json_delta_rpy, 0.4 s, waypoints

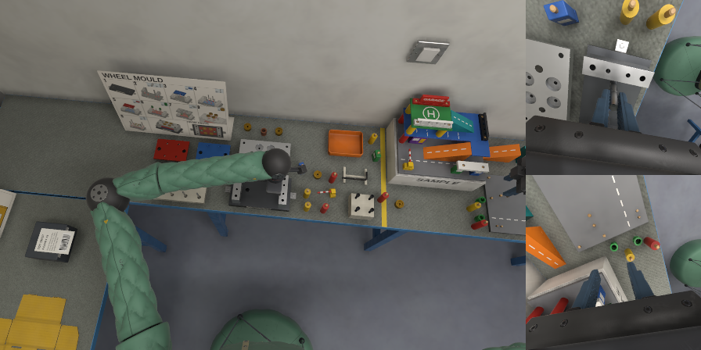R 643 -800 172, 0 0 -100, -96 28 0, 44. L 671 -47 91, 0 0 -100, -99 10 0, 13. Base. Camera 280 -7 1248, 35 0 -94, 0 -100 0

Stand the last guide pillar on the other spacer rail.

{"right": {"position": {"x": -0.4, "y": -0.6, "z": -0.2}, "rotation": {"roll": 0.1, "pitch": -0.2, "yaw": -0.1}}, "left": {"position": {"x": 0.2, "y": -0.2, "z": 2.5}, "rotation": {"roll": 0.1, "pitch": 0.3, "yaw": 0.0}, "grip": 0.31}, "base": {"forward": -0.1, "left": 0.1, "turn_left": 0.0}}
